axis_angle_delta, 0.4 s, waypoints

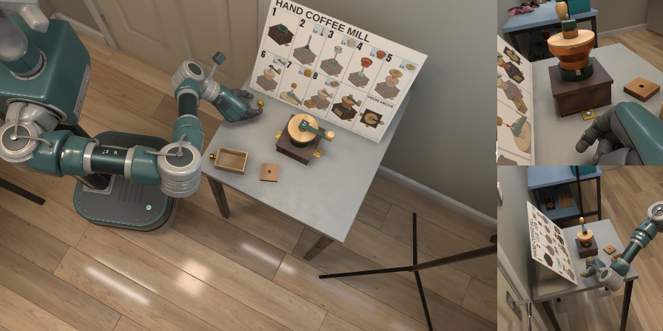R 527 136 41, 53 43 -73, 64 -77 1, 21, tips 15 21 125, 15 72 125, 7 44 74, -10 40 66, -22 39 60. Base. Camera 612 -424 1283, -6 28 -96, 99 15 -2

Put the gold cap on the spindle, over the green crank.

position: -0.3 0.4 -0.8; rotation: -0.03 0.12 -0.99 0.5; gripper: 2.2; thumb: 0.0 0.0 0.0; index: 0.0 0.0 0.0; middle: 0.0 0.0 0.0; ring: 0.0 0.0 0.0; little: 0.0 0.1 0.0
base: 0.0 0.0 0.0
